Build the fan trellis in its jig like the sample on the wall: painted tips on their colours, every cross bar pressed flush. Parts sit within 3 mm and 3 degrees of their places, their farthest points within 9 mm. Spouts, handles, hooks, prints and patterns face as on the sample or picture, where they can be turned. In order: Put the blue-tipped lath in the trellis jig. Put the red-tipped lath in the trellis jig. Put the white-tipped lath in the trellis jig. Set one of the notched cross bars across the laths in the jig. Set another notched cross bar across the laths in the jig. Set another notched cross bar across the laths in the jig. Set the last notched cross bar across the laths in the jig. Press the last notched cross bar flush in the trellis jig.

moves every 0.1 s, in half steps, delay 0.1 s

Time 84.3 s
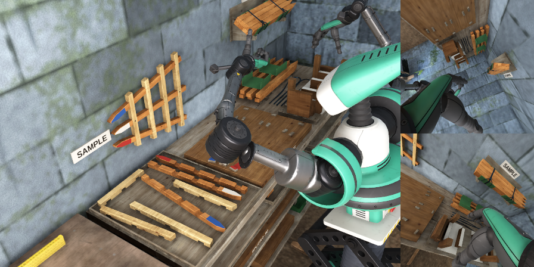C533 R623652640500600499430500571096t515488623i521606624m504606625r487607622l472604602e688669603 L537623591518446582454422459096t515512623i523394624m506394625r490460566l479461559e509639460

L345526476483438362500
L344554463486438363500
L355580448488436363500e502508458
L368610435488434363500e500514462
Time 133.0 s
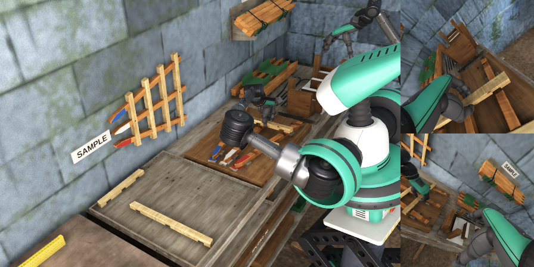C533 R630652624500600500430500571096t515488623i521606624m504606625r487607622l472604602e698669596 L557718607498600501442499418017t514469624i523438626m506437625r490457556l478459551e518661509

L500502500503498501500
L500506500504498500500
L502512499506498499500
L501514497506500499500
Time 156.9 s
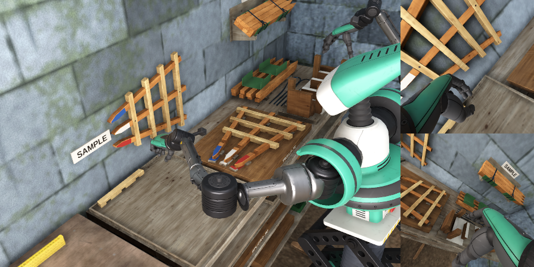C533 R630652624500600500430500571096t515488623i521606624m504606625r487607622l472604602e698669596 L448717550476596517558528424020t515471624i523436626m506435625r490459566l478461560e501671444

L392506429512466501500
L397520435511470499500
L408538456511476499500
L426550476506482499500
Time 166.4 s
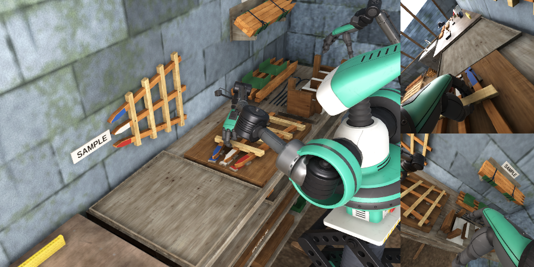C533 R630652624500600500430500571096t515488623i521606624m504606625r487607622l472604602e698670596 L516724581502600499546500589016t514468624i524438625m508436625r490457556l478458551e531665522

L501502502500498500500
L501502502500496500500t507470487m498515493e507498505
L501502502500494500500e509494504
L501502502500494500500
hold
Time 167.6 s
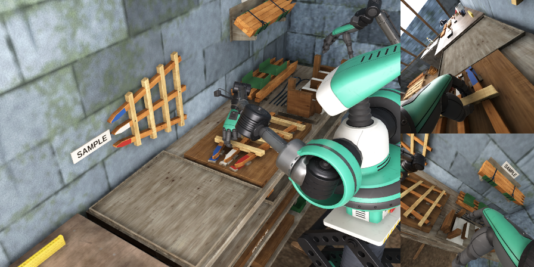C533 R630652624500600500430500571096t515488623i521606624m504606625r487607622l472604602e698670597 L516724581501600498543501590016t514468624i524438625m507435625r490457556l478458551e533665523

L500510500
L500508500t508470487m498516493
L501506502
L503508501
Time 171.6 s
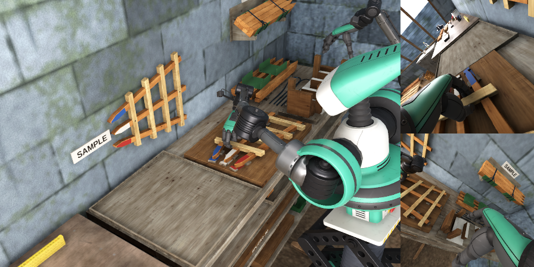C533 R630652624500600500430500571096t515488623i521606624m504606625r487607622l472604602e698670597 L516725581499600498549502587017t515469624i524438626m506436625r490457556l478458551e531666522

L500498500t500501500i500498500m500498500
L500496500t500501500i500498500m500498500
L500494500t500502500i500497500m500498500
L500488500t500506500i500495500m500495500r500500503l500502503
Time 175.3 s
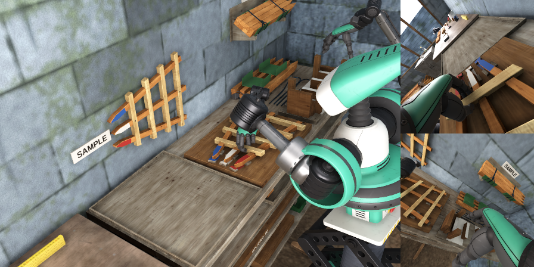C533 R630652624500600500430500571096t515488623i521606624m504606625r487607622l472604602e698670597 L530724572504600497557500582016t515468624i523437625m506437625r491460559l479461553e529652516

hold
Lr499499499l500499499
hold
L499498498500502500500
L499498498500504500500r500498499l500499499
hold
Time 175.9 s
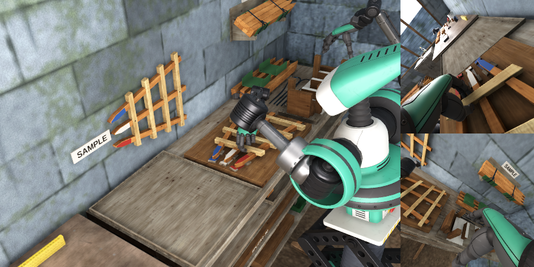C533 R630652624500600500430500571096t515488623i521606624m504606625r487607622l472604602e698670597 L530724572504600497558500581016t515468624i523437625m506437625r490458556l478459551e528652516

hold
hold
L499496498500502500500
hold
L499496498500502500500
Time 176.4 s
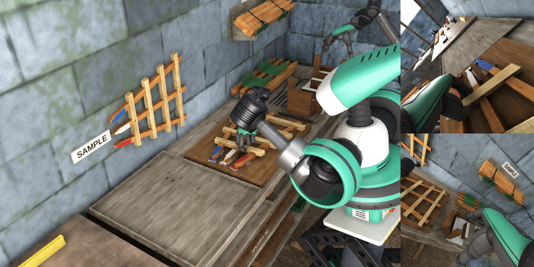C533 R630652624500600500430500571096t515488623i521606624m504606625r487607622l472604602e698670597 L530724571504600497560500580016t515468624i523437625m506437624r490457556l478458551e528651516

L499496498500504500500
hold
Lt502471487m500512495
hold
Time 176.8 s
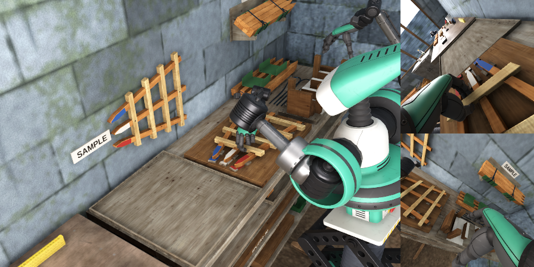C533 R630652624500600500430500571096t515488623i521606624m504606625r487607622l472604602e698670597 L530723571504600497561500579016t516468624i523437625m506437624r490457556l478458551e528651515

L499498498
hold
Lt501471488
hold
L499500498
L501502497501502502500
L501506497502502504500
L500508496
L501510497501500502500
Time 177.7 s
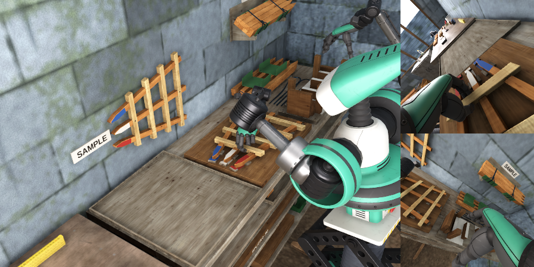C533 R630652624500600500430500571096t515488623i521606624m504606625r487607622l472604602e698670597 L530724571503600497562501579016t516468624i523437625m506437625r490457556l478458551e528651515

L499512498
L500512500
L501508502
L503506501
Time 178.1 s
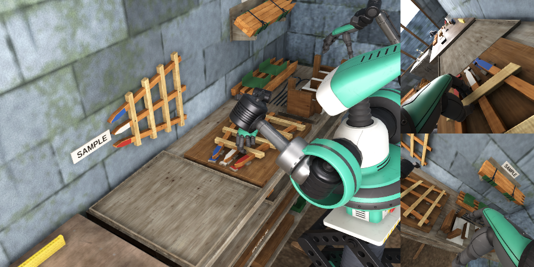C533 R630652624500600500430500571096t515488623i521606624m504606625r487607622l472604602e698670597 L530725571502600498561501579016t515468624i523437625m506437625r490457556l478458551e528652515

L502506499
L500508500
L500512500
L500514500
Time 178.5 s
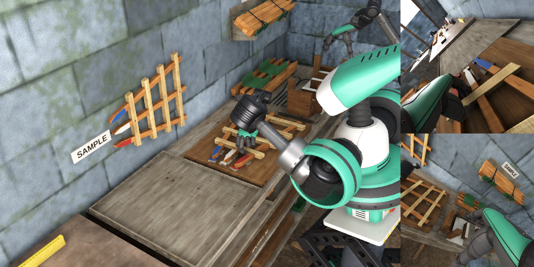C533 R630652624500600500430500571096t515488623i521606624m504606625r487607622l472604602e698670597 L530726571502600498561501579016t515468624i523437625m506437625r490457556l478458551e528652516

hold
L500512500
L500506500
L500502500
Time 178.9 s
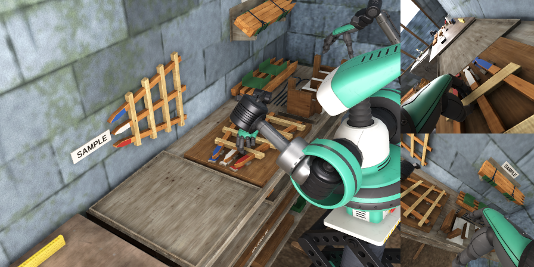C533 R630652624500600500430500571096t515488623i521606624m504606625r487607622l472604602e698670596 L530726571501600498561501579016t515468624i523437625m506437624r490457556l478458551e528652516

L500498500
L502496499
Lt501471487i499515495
hold
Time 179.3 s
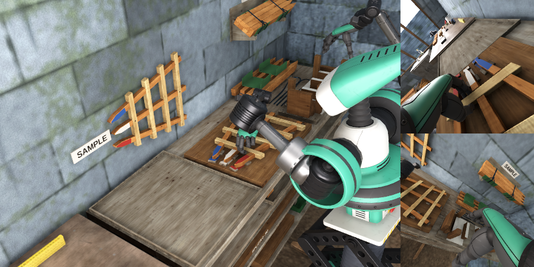C533 R630652624500600500430500571096t515488623i521606624m504606625r487607622l472604602e698670597 L530726571502600498561501579016t515468624i523437625m506437625r490457556l478458551e528652516

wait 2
L500500500
Lt500478492i498512497m499510496
L500502500t500492498i499504499m500503499
L500504500t500501500i500499500m500499500
Lt500501500
L500500500t500501500i500498500m500498500
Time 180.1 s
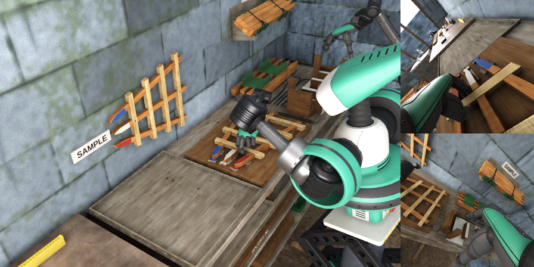C533 R630652624500600500430500571096t515488623i521606624m504606625r487607622l472604602e698670597 L530726571502600498561501579019t515470624i524435626m506436625r490457556l478458551e528652516

Lt500502500i500498500m500498500
L500494500i500498500m500497500
L499484498t500508500i500493500m500492500r500502504l500501503
L499470498t500513500i500488500m500487500e506478494
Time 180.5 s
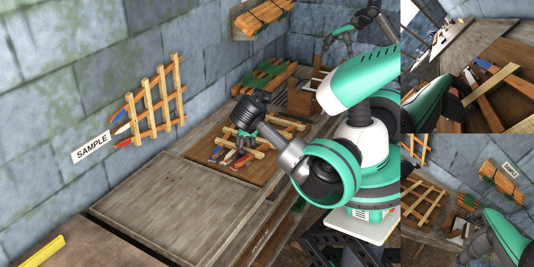C533 R630652624500600500430500571096t515488623i521606624m504606625r487607622l472604602e698670597 L530726571502600498562501579025t515472624i524433626m506433625r490457556l478458551e528652516

L498442492t500517500i499484500m500484500r500502507l501502506
L494416480t500518500i499483500m500483500r500500504l500501503
L484410452t500518500i500483500m500483500r500500504l501502503e484438445
L470418423t500518500i500483500m500483500l501501503e478426421
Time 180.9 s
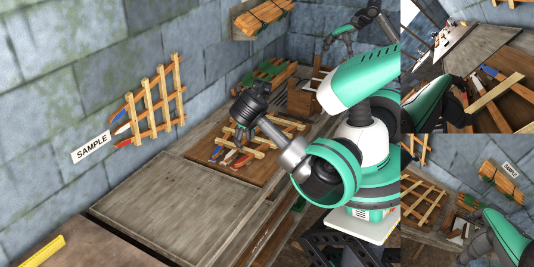C533 R630652624500600500430500571096t515488623i521606624m504606625r487607622l472604602e698669596 L529713569502600498562500579065t515492624i524412626m506412625r490459563l478460556e528646512

L461430396t500517499i500487499m500484500r500500502e475422398
L458434387500500500500i500491498r500500502e480426386
L459442390r500501501l500500501e483442387
L464450403r500501501
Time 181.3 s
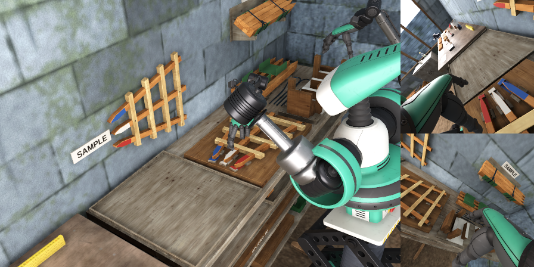C533 R630652624500600500430500571096t515488623i521606624m504606625r487607622l472604602e698670596 L523701552502600499562500579096t515511623i524397625m506395626r490459565l479461559e523631494

L476468434
L487484464
L495494487
hold
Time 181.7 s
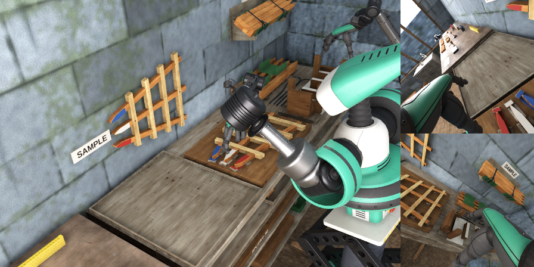C533 R630652624500600500430500571096t515488623i521606624m504606625r487607622l472604602e698670596 L518694537502600499562500579096t515512623i524396625m506394625r490460566l479461559e521626478

hold
hold
hold
hold
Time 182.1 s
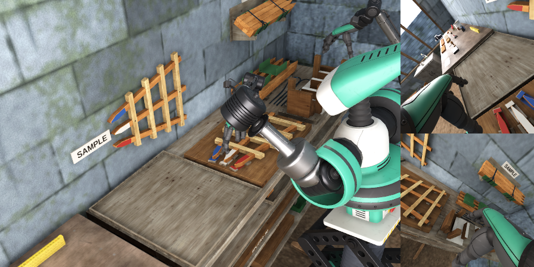C533 R630652624500600500430500571096t515488623i521606624m504606625r487607622l472604602e698670596 L518693537502600498562500579096t515512623i524396625m506394625r490460566l479461559e520626478

hold
hold
hold
hold
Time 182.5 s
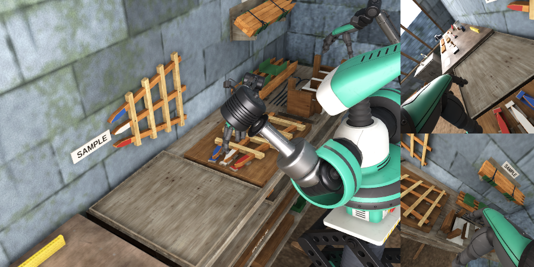C533 R630652624500600500430500571096t515488623i521606624m504606625r487607622l472604602e698670596 L518693537502600498562500579096t515512623i524396625m506394625r490460566l479461559e520626478

hold
hold
hold
hold
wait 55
done
